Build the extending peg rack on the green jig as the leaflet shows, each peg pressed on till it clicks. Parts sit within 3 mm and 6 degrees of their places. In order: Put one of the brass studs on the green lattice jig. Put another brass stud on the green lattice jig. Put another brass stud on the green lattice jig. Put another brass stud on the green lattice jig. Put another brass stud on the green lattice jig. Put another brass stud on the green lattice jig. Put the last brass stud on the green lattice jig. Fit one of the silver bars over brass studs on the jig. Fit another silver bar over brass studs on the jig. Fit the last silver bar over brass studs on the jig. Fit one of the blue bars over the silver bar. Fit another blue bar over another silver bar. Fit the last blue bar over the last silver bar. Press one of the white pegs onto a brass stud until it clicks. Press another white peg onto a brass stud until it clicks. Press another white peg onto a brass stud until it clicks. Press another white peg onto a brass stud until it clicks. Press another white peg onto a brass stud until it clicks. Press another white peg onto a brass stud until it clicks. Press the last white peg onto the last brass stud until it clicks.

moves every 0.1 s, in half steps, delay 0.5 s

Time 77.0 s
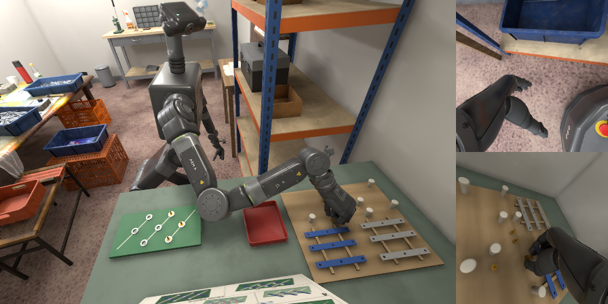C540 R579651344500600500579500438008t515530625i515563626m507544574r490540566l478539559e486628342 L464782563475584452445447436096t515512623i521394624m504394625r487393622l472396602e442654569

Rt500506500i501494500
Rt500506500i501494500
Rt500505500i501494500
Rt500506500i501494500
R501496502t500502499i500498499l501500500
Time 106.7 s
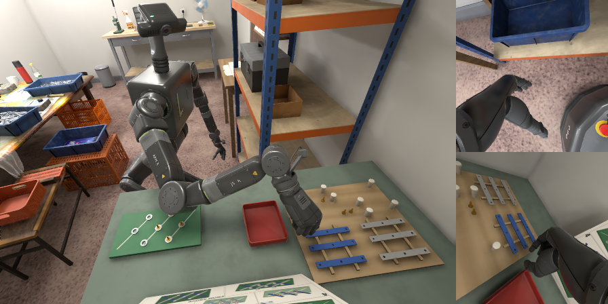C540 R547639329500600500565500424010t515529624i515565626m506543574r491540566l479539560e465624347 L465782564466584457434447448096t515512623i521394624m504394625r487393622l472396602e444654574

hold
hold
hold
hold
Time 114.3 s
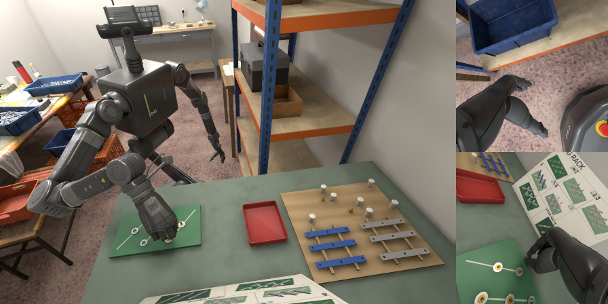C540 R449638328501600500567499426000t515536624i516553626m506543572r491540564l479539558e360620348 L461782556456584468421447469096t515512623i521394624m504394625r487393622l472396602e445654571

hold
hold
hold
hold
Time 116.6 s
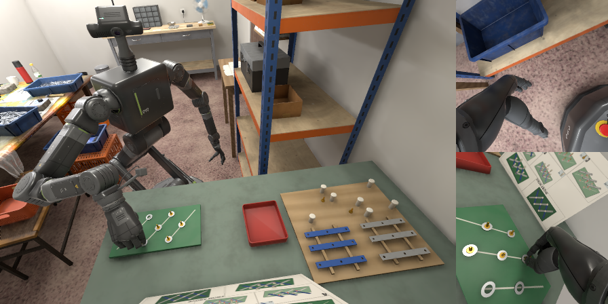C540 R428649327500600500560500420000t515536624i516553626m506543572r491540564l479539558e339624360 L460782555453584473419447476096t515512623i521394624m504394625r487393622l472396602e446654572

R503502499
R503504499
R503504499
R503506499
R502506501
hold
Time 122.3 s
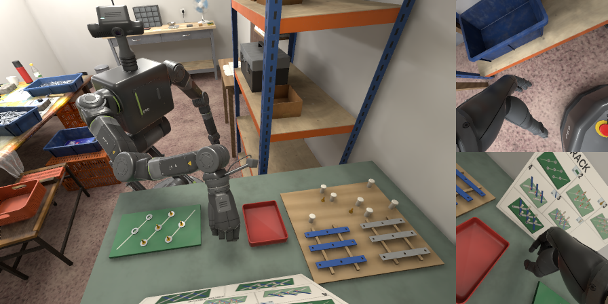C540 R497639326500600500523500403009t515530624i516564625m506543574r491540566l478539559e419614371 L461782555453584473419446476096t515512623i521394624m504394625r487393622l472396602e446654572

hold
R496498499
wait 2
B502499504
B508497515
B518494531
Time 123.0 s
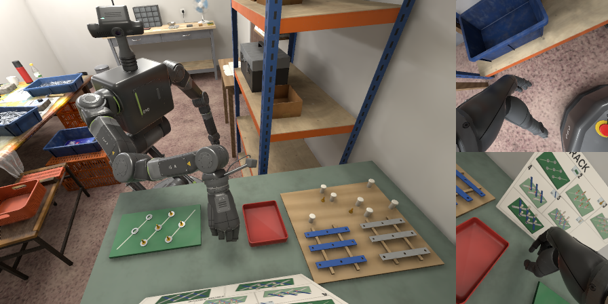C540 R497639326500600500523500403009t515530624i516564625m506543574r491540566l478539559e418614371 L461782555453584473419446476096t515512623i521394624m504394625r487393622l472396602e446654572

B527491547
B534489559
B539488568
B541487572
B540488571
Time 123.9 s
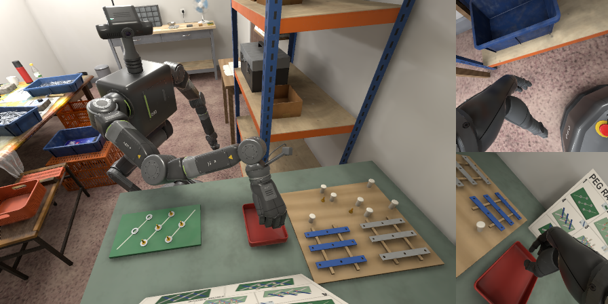C540 R527639334500600500537500407009t515530624i516564625m506543574r491540566l478539559e447614367 L458782555457584466424446464096t515512623i521394624m504394625r487393622l472396602e439654570

hold
hold
hold
hold
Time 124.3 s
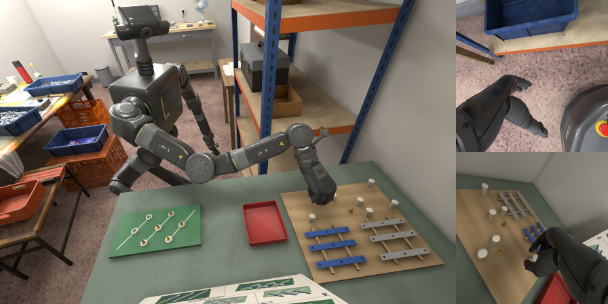C540 R569639355500600500556500417009t515530624i516564625m506543574r491540566l478539559e479614369 L453782556465584458433446448096t515512623i521394624m504394625r487393622l472396602e433654566

hold
hold
hold
hold
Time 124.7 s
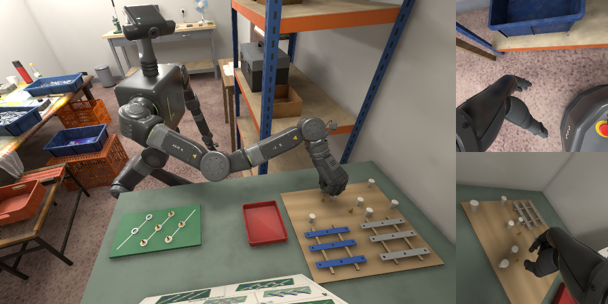C540 R576639360500600500560500420009t515530624i516564625m506543574r491540566l478539559e486615370 L452782556468584456436446445096t515512623i521394624m504394625r487393622l472396602e431654565

R501520507
R507542513
R507556513
R504548507
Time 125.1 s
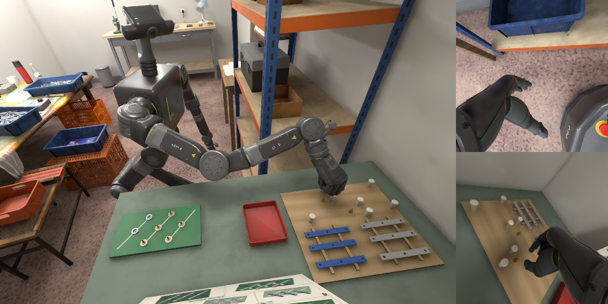C540 R576639361500600500560500420009t515530624i516564625m506543574r491540566l478539559e486615370 L452782556468584456436446445096t515512623i521394624m504394625r487393622l472396602e431654565

R500538503
R499528499
R499514499
R499506499
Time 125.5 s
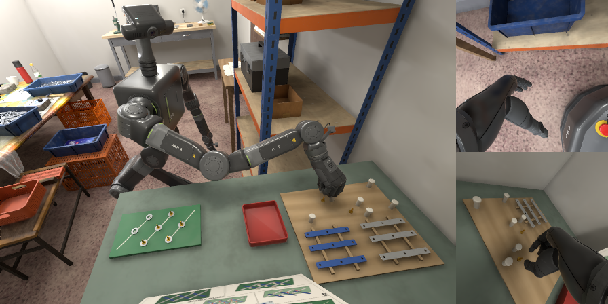C540 R577644362500600500560500420009t515530624i516564625m506543574r491540566l478539559e486616371 L452782556468584456436446445096t515512623i521394624m504394625r487393622l472396602e431654565

hold
hold
hold
R497498497
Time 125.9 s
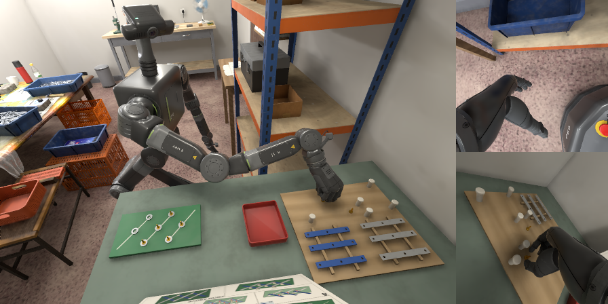C540 R578651363500600500560500420009t515530624i516564625m506543574r491540566l478539559e486619372 L452782556468584456436446445096t515512623i521394624m504394625r487393622l472396602e431654565

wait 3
Rt500502500i500499500
Rt500504500i500496500
Rt500504500
Rt500504500i500496500
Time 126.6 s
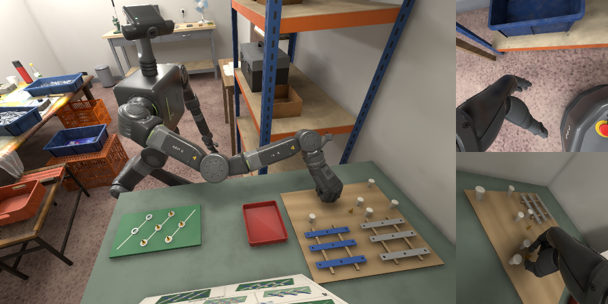C540 R577652363500600500560500420009t515530624i516564625m506543574r491540566l478539559e485620372 L452782556468584456436446445096t515512623i521394624m504394625r487393622l472396602e431654565

Rt500504500i500496500
Ri500496500
Rt500504500i501496500
Rt500504500i501496500
Rt500504500i501496500
Rt500501500i500499500
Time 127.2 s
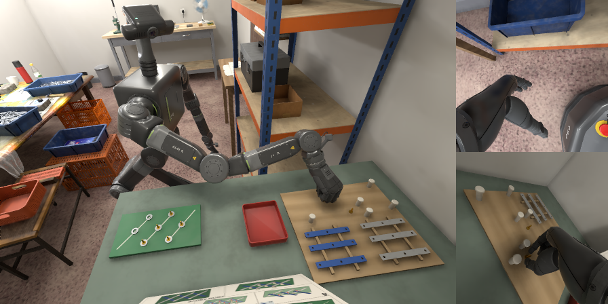C540 R577652363500600500560500420004t515533624i516561625m506543574r491540566l478539559e485620372 L452782556468584456436446445096t515512623i521394624m504394625r487393622l472396602e431654565

Rm500500499r499500499
R499494499t500500499l501500499
R499488499i500499499
R499478499t500502499i500498499m500500499
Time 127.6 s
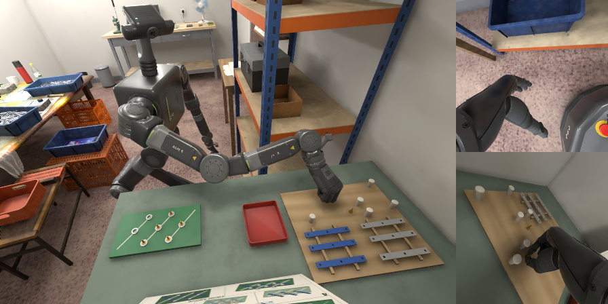C540 R577652363500600500560500420000t515538624i516556626m506543574r491540566l478539559e485620372 L452782556468584456436446445096t515512623i521394624m504394625r487393622l472396602e431654565

R497472500500498500500r500501499
R493458499500496500500
R484446496500492500500t500502500
R455448489500484500500
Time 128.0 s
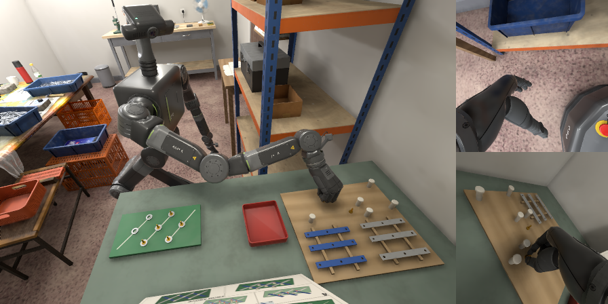C540 R577651363500600500560500420000t515538624i516556626m506543573r490540565l479539559e485620372 L452782556468584456436446445096t515512623i521394624m504394625r487393622l472396602e431654565

R421462484500472500500
R395480478500466500500e417548407
R385492477501462501500e405544406
R382498477501462501500
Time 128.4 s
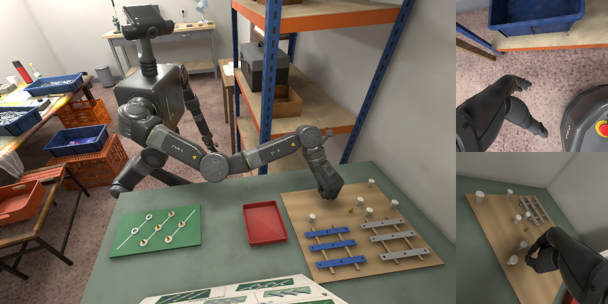C540 R577647363500600500561500421000t515538624i516555625m507543573r490540564l479539558e486618372 L452782556468584456436446445096t515512623i521394624m504394625r487393622l472396602e431654565

R385500477501462501500
R392500478501464501500
R401500481501466501500
R416500485501472501500
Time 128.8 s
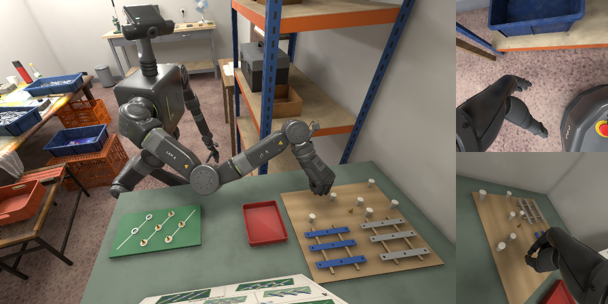C540 R565639360501600499572499430000t515538624i516555625m507543572r490541564l479539558e477623360 L452783556468584456436446445096t515512623i521394624m504394625r487393622l472396602e431654565

R433500488501478501500
R462500493
R484500496500494503500
hold
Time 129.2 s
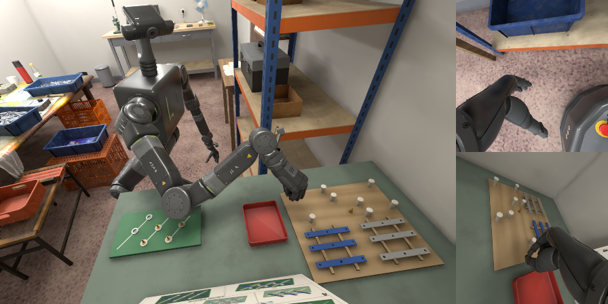C540 R544639356501600499586499450000t515538624i516555625m507543572r490541564l479539558e458629345 L452782556468584456436446445096t515512623i521394624m504394625r487393622l472396602e431654565

hold
hold
hold
hold
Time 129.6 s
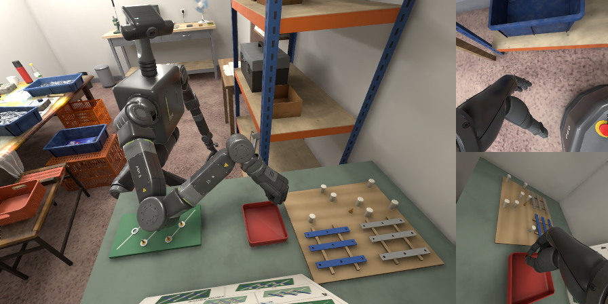C540 R530639354501600500593499463000t515538624i516555625m507543572r490541564l479539558e444629337 L452782556468584456436447445096t515512623i521394624m504394625r487393622l472396602e431654565

R501500501
R503500503
hold
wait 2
B498501497
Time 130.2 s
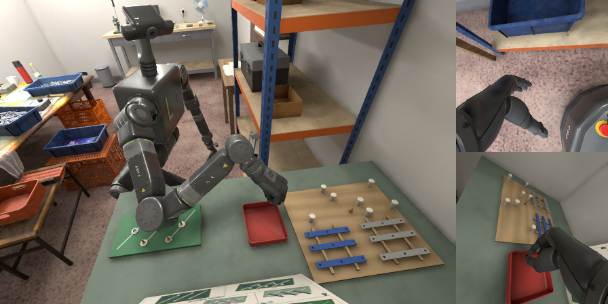C540 R530639353500600500593500464000t515538624i516555625m507543572r490541564l479539558e444629337 L452782556468584456436447445096t515512623i521394624m504394625r487393622l472396602e431654565

B492505487
B484510472
B476516458
B468521445
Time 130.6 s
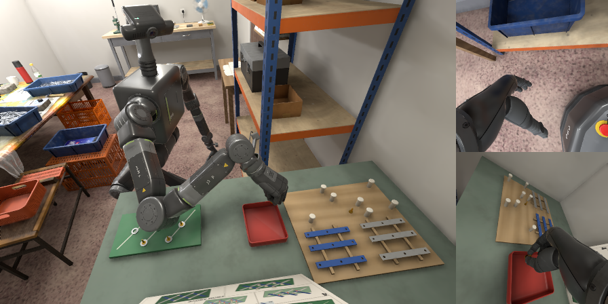C540 R530639354500600500593500464000t515538624i516555625m507543572r490541564l479539558e444629337 L452782556468584456436446445096t515512623i521394624m504394625r487393622l472396602e431654565

B462525436
B459527429
B457529425
B456530422
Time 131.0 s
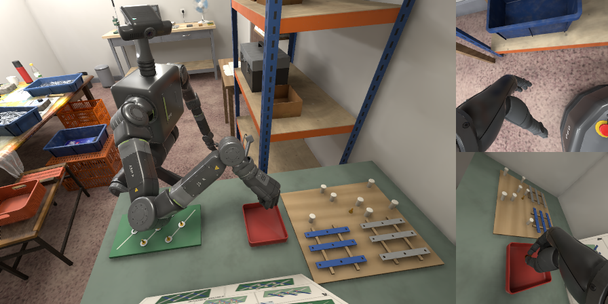C540 R521639350499600500591500459000t515538624i516555625m507543572r490541564l479539558e437629338 L453782557465584458433446449096t515512623i521394624m504394625r487393622l472396602e432654567

B458529426
B461527431
R503500499500500500500 B466524440
B471520449
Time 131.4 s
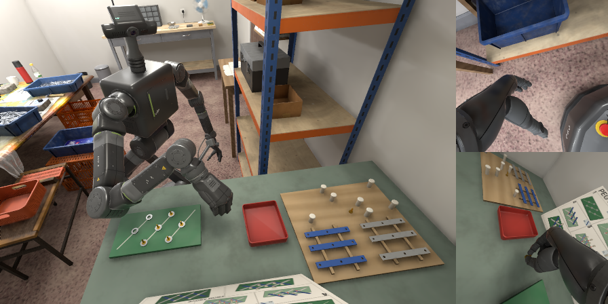C540 R484639345500600500582500442000t515538624i516555625m507543572r490541564l479539558e402629348 L456782561458584465424447462096t515512623i521394624m504394625r487393622l472396602e438654574

R503502497 B479514463
B487508477
hold
hold
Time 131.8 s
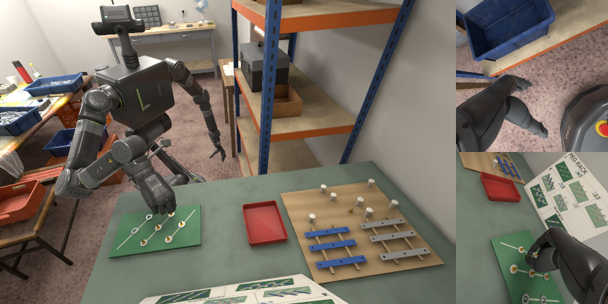C540 R444638348500600500568500427000t515538624i516555625m507543572r490541564l479539558e363629368 L462782564452584474418447479096t515512623i521394624m504394625r487393622l472396602e447654581

hold
hold
hold
hold
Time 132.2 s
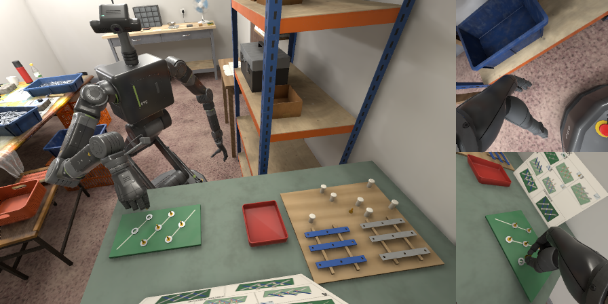C540 R426638352500600499561499421000t515538624i516555625m507543572r490541564l479539558e344629382 L464782565450584479417446487096t515512623i521394624m504394625r487393622l472396602e452654584

hold
hold
R495518495
R491534494
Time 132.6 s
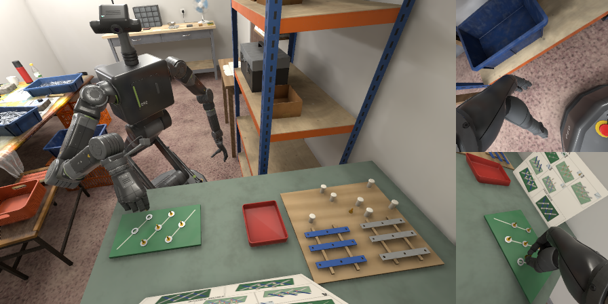C540 R426639351500600500561500420000t515538624i516555625m507543572r490541564l479539558e344629382 L465782565449584479417446487096t515512623i521394624m504394625r487393622l472396602e452654584

R491544494
R495538497
R499530498
R500522500
R500514500
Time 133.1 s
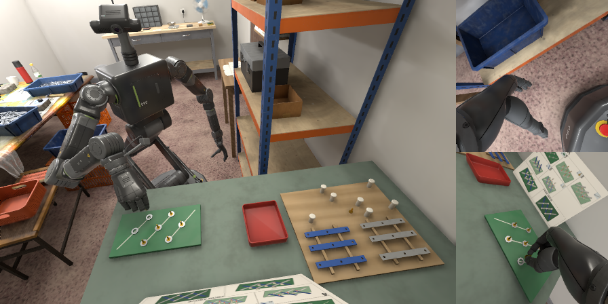C540 R426639352500600500561500420000t515538624i516555625m507543572r490541564l479539558e343630383 L465782565450584479417447487096t515512623i521394624m504394625r487393622l472396602e452654584

hold
hold
hold
R502500499
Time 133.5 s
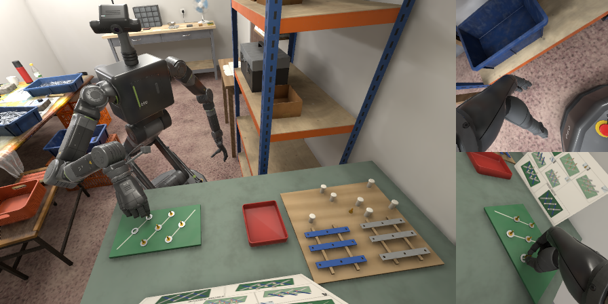C540 R425647351500600500561500421000t515538624i516555625m507543572r490541564l479539558e340632385 L465782565450584479417447487096t515512623i521394624m504394625r487393622l472396602e452654584

R504502501
hold
R502500500
hold
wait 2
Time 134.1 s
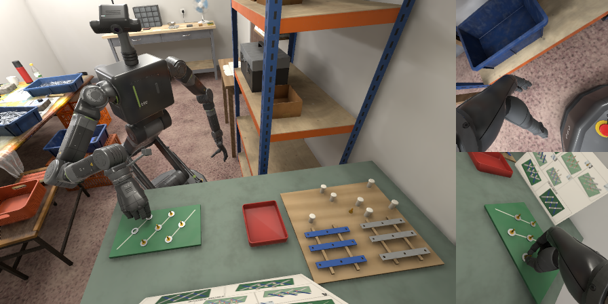C540 R425649351500600500561500420000t515538624i516555625m507543572r490541564l479539558e339633385 L465782565450584479417447487096t515512623i521394624m504394625r487393622l472396602e452654584

R499500498
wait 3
R500500500
hold
R500502502
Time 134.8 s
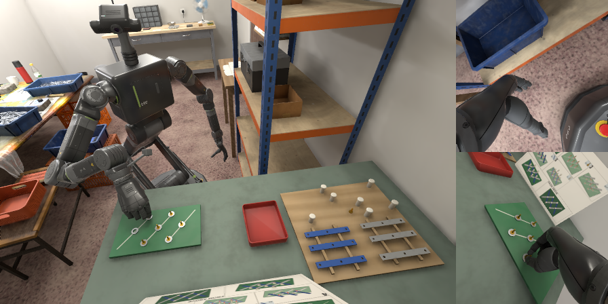C540 R425649351500600500561500421000t515538624i516555625m507543572r490541564l479539558e339633385 L465782565449584479417446487096t515512623i521394624m504394625r487393622l472396602e452654584

R500504500
R500506500
hold
R500504500
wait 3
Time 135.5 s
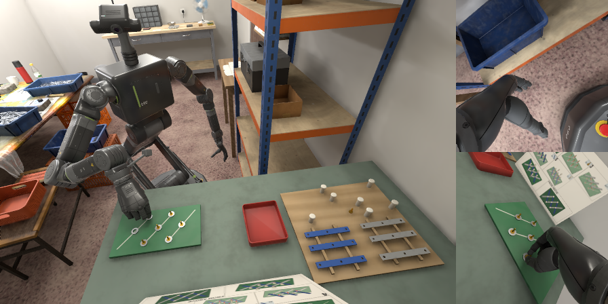C540 R425650351500600500561500420000t515538624i516555625m507543572r490541564l479539558e339633385 L465782565450584479417447487096t515512623i521394624m504394625r487393622l472396602e452654584

Rt500501500i500499500
Rt500499500i500499500
Ri500501500
Rt500498500i500502500
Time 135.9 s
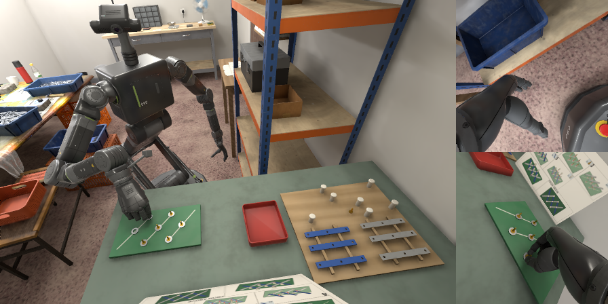C540 R424651351500600500561500420000t515538624i516555625m507543572r490541564l479539558e339633386 L465782565450584479417446487096t515512623i521394624m504394625r487393622l472396602e452654584

Rt500498500i500503500
Rt500497500i499503500
Rt500494500i499506500m500500501r500500501l500500501
hold
Rt500496500m500500501
Ri500502500r500500501
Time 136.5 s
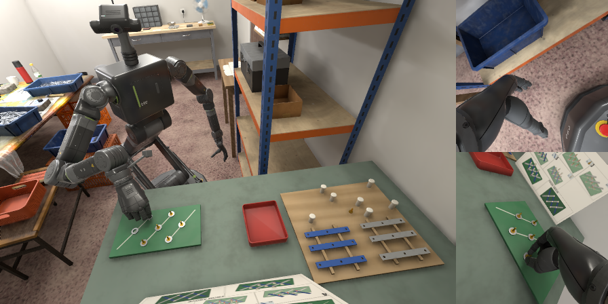C540 R424651351500600500561500420000t515537624i516557625m507543572r490541564l479539558e339633386 L465782565450584479417447487096t515512623i521394624m504394625r487393622l472396602e452654584

Rm500500501
hold
R502486500
R502464500
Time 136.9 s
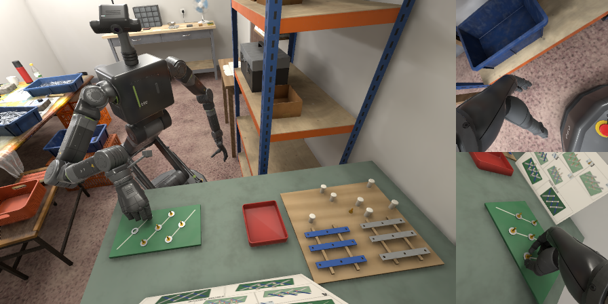C540 R424651351500600500561500420007t515531624i515562625m507544573r490541565l479539559e339633386 L465782565450584479417447487096t515512623i521394624m504394625r487393622l472396602e452654584

R502446500
R500438498
R500448498
hold
R500490500
hold
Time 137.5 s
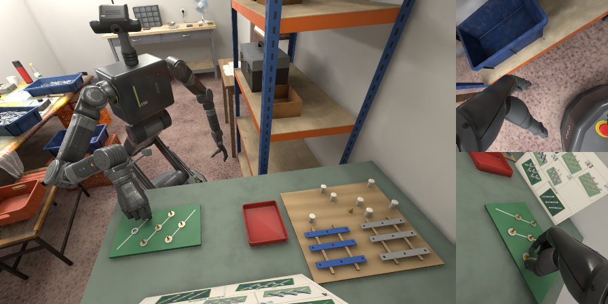C540 R425648351500600500561500420008t515530624i515563625m507544574r490540566l479539559e339632385 L465782565450584479416447487096t515512623i521394624m504394625r487393622l472396602e452654584

hold
hold
R520500484500510500500
R541500466500522500500
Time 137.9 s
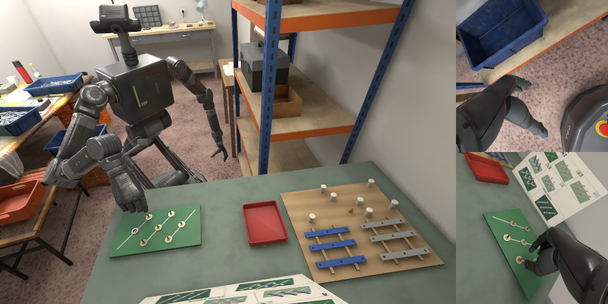C540 R425639351500600500561500420008t515530624i515563625m507544574r490540566l479539559e342629383 L465782565450584479417446487096t515512623i521394624m504394625r487393622l472396602e452654584

R563500451500532500500
R570500445500536500500
R575500443500538500500
R573498443500540500500
R573498443498540500500
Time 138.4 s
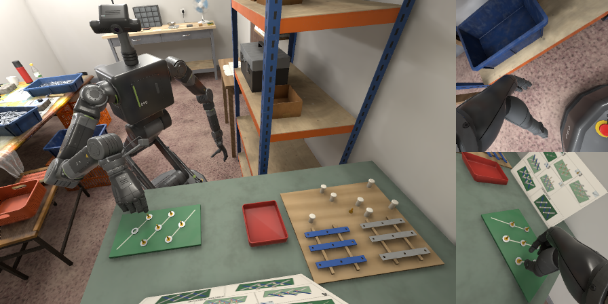C540 R426639349500600500558500418008t515530624i515563625m507544574r490540566l479539559e343629382 L465782565450584479416447487096t515512623i521394624m504394625r487393622l472396602e452654584

R571498443498540500500
R563500451498534500500
R551498458498528500500
R528498476
